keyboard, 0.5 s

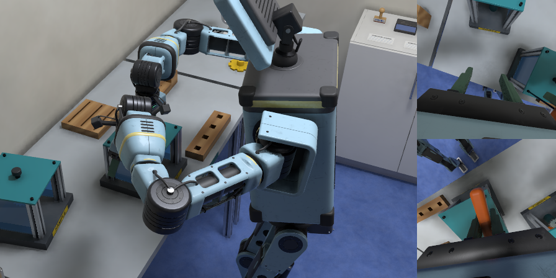R -147 1065 1374, -1 100 0, -60 0 -80, 17. L -219 1043 1197, -30 95 7, 23 0 97, 60. Base. Camera 1325, 2 62 78, 100 -3 0

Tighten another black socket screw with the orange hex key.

R> d5 w4 e20 x17
